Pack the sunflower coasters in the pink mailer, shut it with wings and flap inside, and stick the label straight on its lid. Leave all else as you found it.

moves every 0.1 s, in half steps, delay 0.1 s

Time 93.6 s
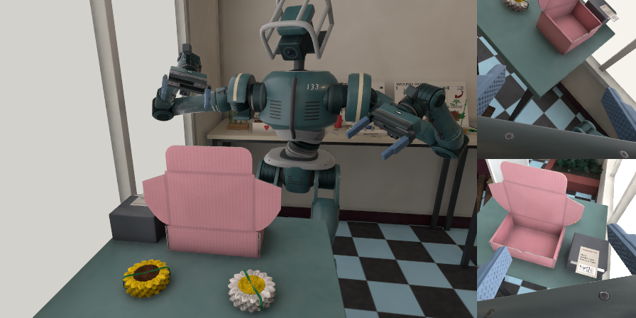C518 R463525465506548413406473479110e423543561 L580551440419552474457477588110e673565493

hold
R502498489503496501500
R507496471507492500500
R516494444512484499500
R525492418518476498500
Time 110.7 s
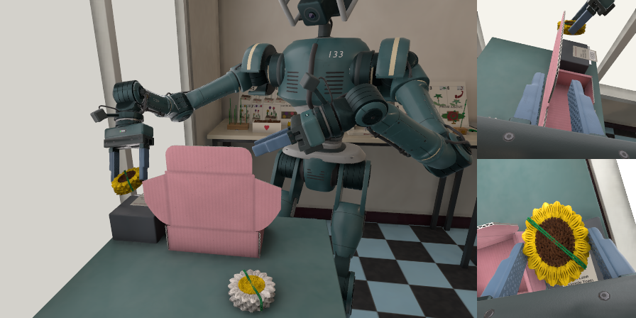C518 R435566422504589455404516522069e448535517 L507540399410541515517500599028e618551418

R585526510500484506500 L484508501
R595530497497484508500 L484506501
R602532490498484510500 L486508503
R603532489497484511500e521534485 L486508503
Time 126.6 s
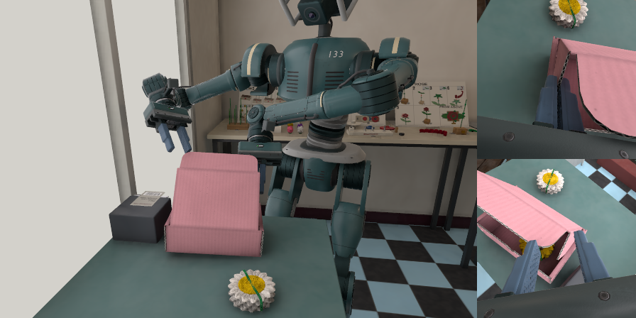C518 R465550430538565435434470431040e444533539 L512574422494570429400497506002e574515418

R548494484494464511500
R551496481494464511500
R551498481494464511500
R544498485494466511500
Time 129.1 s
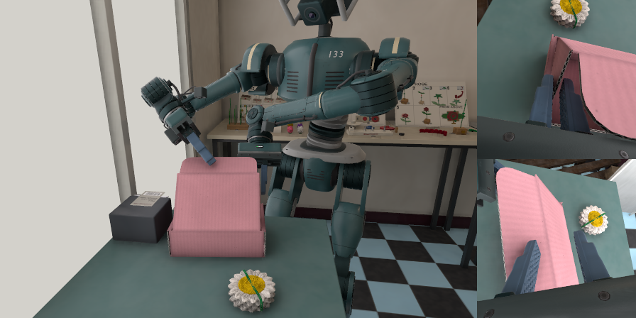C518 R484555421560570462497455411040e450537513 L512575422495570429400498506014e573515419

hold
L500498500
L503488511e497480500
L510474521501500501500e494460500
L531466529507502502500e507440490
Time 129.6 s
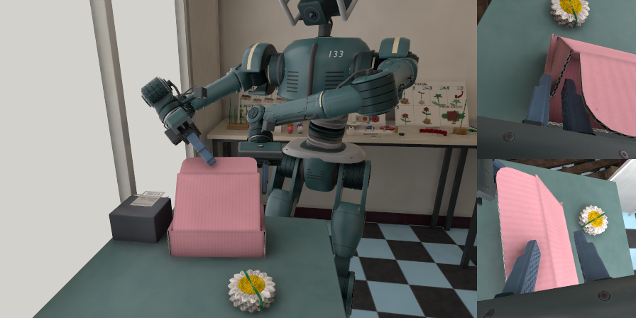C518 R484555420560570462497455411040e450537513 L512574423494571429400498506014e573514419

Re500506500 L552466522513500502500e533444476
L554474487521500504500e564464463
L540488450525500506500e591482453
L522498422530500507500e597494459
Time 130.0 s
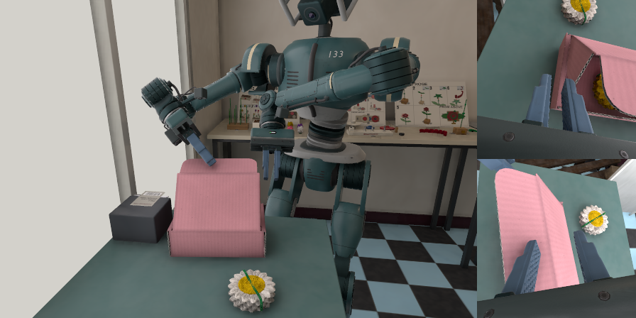C518 R484555421560570462497455411040e450537513 L521567426492577436400495506014e580503414

L504502412531500506536e587508469
L487506412531500506500e568514478
L477518419530502507500e538520488
L460530430527502507500
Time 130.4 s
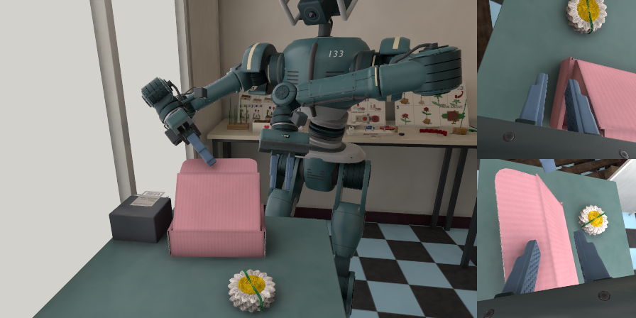C518 R484555420560570462497455411040e450537513 L523567408488589455401489504026e598504407

L446536439525500506500
L434542450523500506500
L431546458523500506500
L431550472520502506500
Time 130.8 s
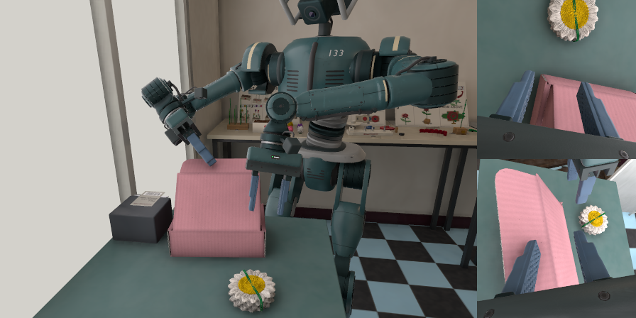C518 R484555420560570462497455411040e450537514 L512575394483595473401483502050e595511408

L437552487516502504500
L443554502508500503500
L449552511506500503500
L460542514504500501500
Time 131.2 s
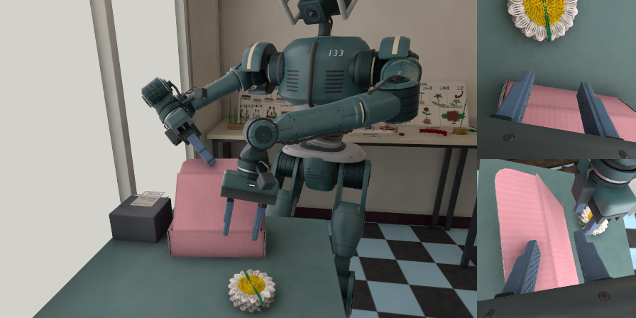C518 R484555420560570462497455411040e450537514 L498586390480597485402480500050e581519415

L474528511503500500500
L487514507
L496504501
hold
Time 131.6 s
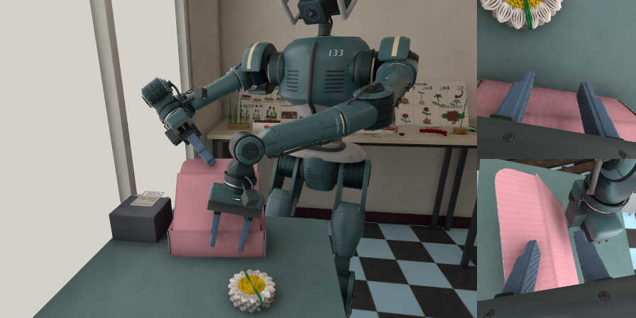C518 R484555420560570462497455411040e450537514 L492592392480597488402479500050e574523420

hold
L500498506
R500504500 L498498510500502500500
R500514503500502500500 L496498518500506500500
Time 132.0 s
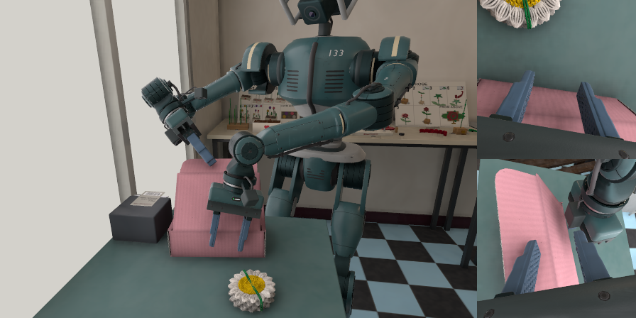C518 R484555420560570462497455411040e450537514 L492592392479597488402479500050e574523420

R499528507500504500500 L495498524500508500500
R500536508500506500500
R500540506499506501500 L499500507
R500544503
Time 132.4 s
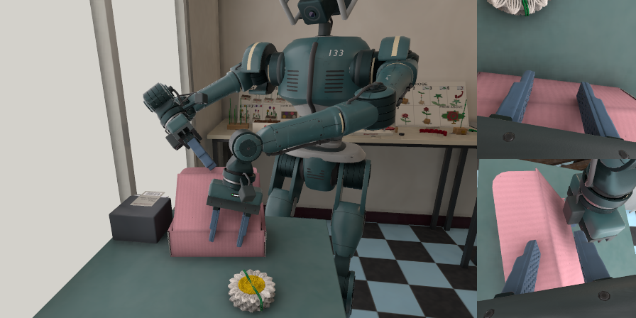C518 R484559422560570461494455411040e450538516 L492592396479597488402479504050e574523419

R501546499500502500500
R501546496
R503548494
R503548494
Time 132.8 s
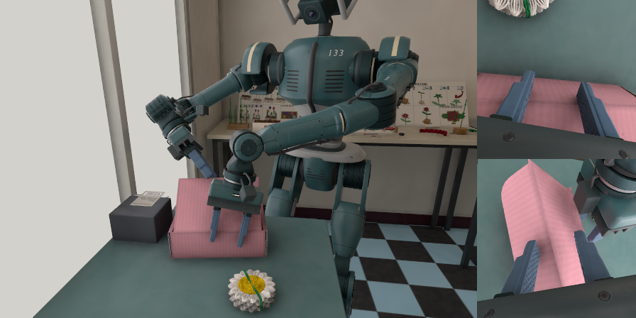C518 R484567424559571461493456411041e450541519 L492592395479597488402480504050e575523419

R503544497
R501542499
R500538500
R501538501
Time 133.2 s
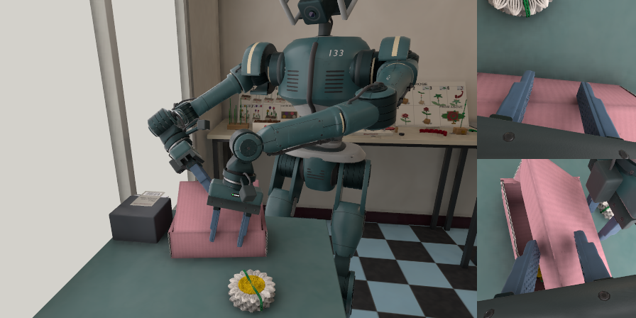C518 R484576424559571461493456411041e452544520 L492592396479597488402479504050e575523419

R501538501504502501500
R501530507517502500500
R503518511528500498527
R503512514533500499500
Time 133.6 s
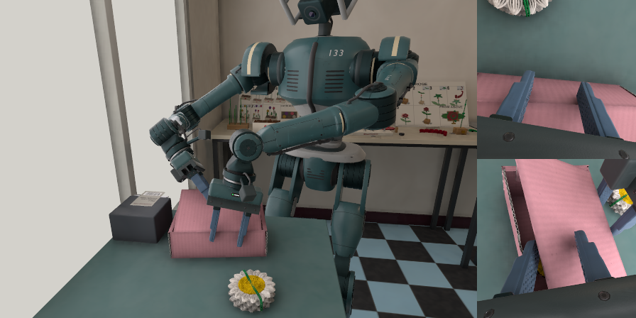C518 R484582425559572463493459409042e452546521 L492592396479597488402479503050e575523419

R504508513531500500500
R503508511524500499500
R501506507513500499506
R500506506
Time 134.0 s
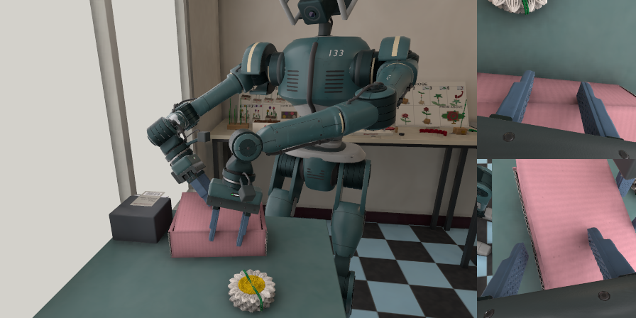C518 R484583428559578478493478403069e453543515 L492592396479597488402479504050e575523419

R500502503503500500500 L500498500500500500464
R497494506 L499486499
R490482510500500500500 L499472496
R477468522491502503500 L499454493500502500500
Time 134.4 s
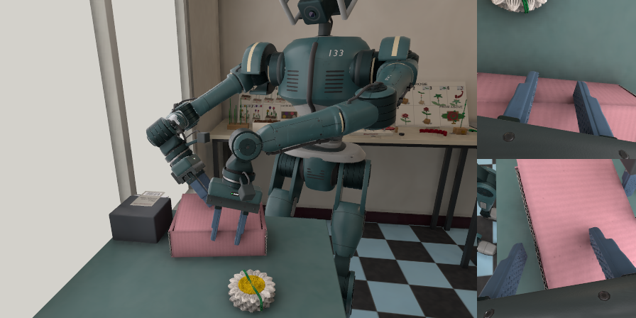C518 R484583429559578480493481402072e453543515 L491591396479597488402479504037e575522419

R466464534484504507460 L499442496497506500500
R457474542479508510460 L497450503492512500500
R450484543472510511462 L494468511486518500500
R446494542467510512500 L491480514483522500500
